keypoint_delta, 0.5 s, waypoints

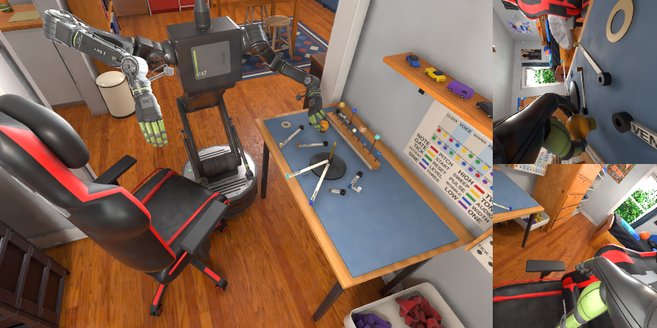R -305 615 712, 0 100 0, 39 0 -92, 96, tips 15 -12 123, 21 106 124, 4 106 125, -13 107 122, -28 104 102. L 372 840 1024, 61 64 -47, 57 7 82, 43, tips 15 -18 124, 24 -76 125, 6 -76 125, -10 -42 56, -22 -42 51. Base. Camera 1604, 0 74 67, 100 1 0

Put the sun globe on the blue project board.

R500500500t500500500 L500505500492499488508501513t501478495i499512498m500511497r500500501l501501501 B500500500
